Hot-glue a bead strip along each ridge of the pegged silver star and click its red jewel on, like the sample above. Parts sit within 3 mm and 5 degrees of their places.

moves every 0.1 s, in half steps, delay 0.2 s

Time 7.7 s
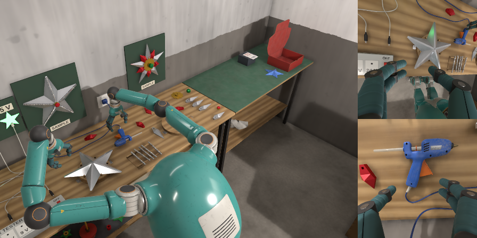C538 R414780597500600500427500431089t500447645i512553647m488553647e483729570 L377738486507593535564469570044t500531645i512470647m488470647e384721400

L573520611497508487500e477508612
L585522606492508488500e487502611
L593526597489508491500e498492609
L598528587488510495500e510480607
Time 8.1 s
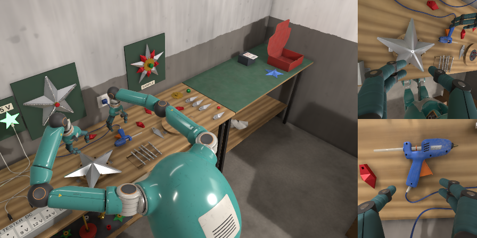C538 R414780597500600500427500431089t500446645i512553647m488553647e483729570 L392742512517592534565463567044t500531645i512470647m488470647e377724423

L599528576483510499500e520478609
L597528565483508501500e527474600
L595530556484506506500e534474592
L589528545487504509500e540472587
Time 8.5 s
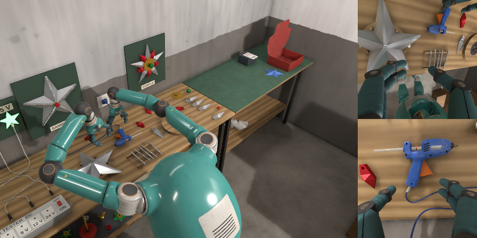C538 R414780597500600500427500431089t500446645i512553647m488553647e483729570 L411747528522595523568468566044t500531645i512470647m488470647e379721448

L581528536488504510500e541472573
L574528529488502513500e544470565
L566528522488502513500e545476559
L557524517490502513500e544478552
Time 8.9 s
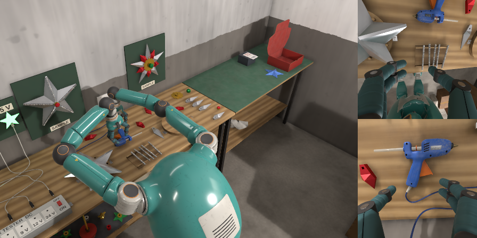C538 R414780597500600500427500431089t500446645i512553647m488553647e483729570 L433755539516598510572482567044t500531645i512470647m488470647e387714467

L546520514492500512500e539478540
L537518510496500511500e534480531
L529516507497500508500e528486524
L522512505497500508500e524488519
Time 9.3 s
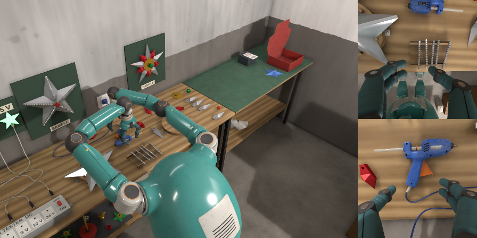C538 R414780597500600500427500431089t500446645i512553647m488553647e483729570 L444760542506600502574494567044t500531645i512470647m488470647e397709479

L515508503498500507500e517492514
L508506501e509496508
hold
hold
